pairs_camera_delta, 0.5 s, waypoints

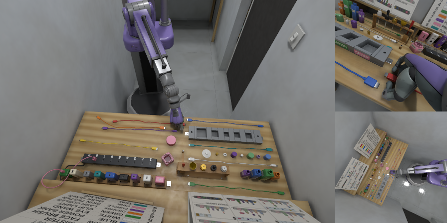R 95 84 1010, 34 54 77, -8 83 -55, 15, tips 17 24 104, 18 71 106, 7 35 83, -8 30 74, -18 31 65. Base. Camera 891, -2 -55 -83

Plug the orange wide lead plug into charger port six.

position x=+0 y=-20 z=-29 grip=-4 thumb thumb_x=+1 thumb_y=+3 thumb_z=-1 index index_x=+0 index_y=-4 index_z=+0 middle middle_x=-1 middle_y=+1 middle_z=+4 ring ring_x=-1 ring_y=+1 ring_z=+4 little little_x=+0 little_y=+2 little_z=+4
